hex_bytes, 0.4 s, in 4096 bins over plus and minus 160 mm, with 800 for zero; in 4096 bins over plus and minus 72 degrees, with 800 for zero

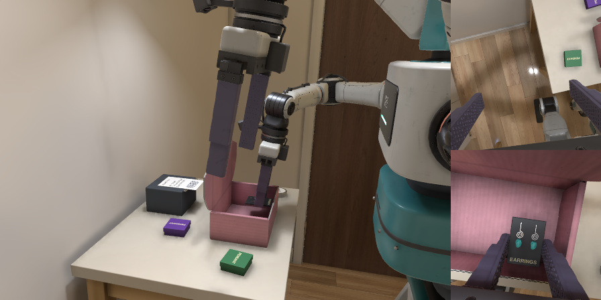R 104 380 877, -14 99 3, 25 1 97, 49. L 15 136 476, -15 99 5, 33 0 94, 128. Base. Camera 1258, 0 27 96, 100 -2 0

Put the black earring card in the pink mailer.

7B48049CC7FE7F98007F5800800800800800800000800800800
